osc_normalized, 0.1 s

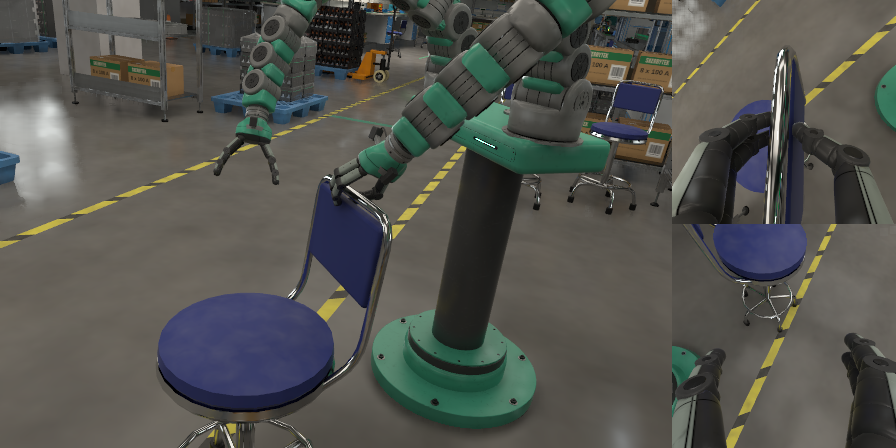R 695 -68 685, 25 53 -81, 96 -27 11, 126, tips 0 -75 146, 12 74 147, -12 74 147. L 578 319 764, 38 -50 -78, -92 -11 -38, 17, tips 0 17 145, 12 -17 146, -12 -17 146. Camera 956 1223 1122, -34 -85 -39, -94 34 9

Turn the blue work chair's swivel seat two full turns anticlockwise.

[0.000, 0.000, 0.000, 0.000, 0.000, 0.000, -1.00, 0.000, 0.000, 0.000, 0.000, 0.000, 0.000, 0.000, 0.000, 0.000, 0.018, -0.058, 0.002, 0.000, 0.000, 0.078, 0.97, 0.000, 0.000, 0.000, 0.000, 0.000, 0.000, 0.000, 0.000, 0.000]
